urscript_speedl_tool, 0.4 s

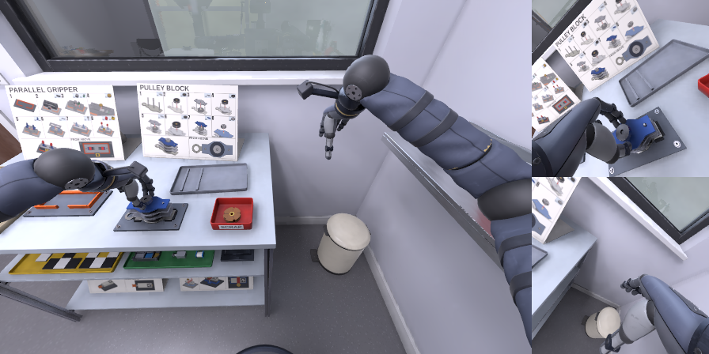R 172 287 470, 0 100 0, 11 0 99, 96, tips 15 -12 123, 21 106 124, 4 106 125, -13 107 122, -28 104 102. L -343 403 360, 0 100 0, 12 0 -99, 32, tips 14 -23 125, 23 -70 126, 6 -70 126, -10 -41 66, -21 -39 60. Base. Camera 490, 0 66 75, 100 0 0

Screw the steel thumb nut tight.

speedl(in_tool([0.000, 0.000, 0.000, 0.00, 0.00, 0.00]), a=5) # right
rq_move(0) # right
set_thumb([0.000, 0.000, 0.000]) # right
set_index([0.000, 0.000, 0.000]) # right
set_middle([0.000, 0.000, 0.000]) # right
set_ring([0.000, 0.000, 0.000]) # right
set_little([0.000, 0.000, 0.000]) # right
speedl(in_tool([0.001, -0.001, 0.000, 0.00, 0.00, -1.33]), a=5) # left
rq_move(169) # left
set_thumb([0.000, 0.000, 0.000]) # left
set_index([0.000, 0.000, 0.000]) # left
set_middle([0.000, 0.000, 0.000]) # left
set_ring([0.000, 0.000, 0.000]) # left
set_little([0.000, 0.000, 0.000]) # left
set_base([0.000, 0.000, 0.000])
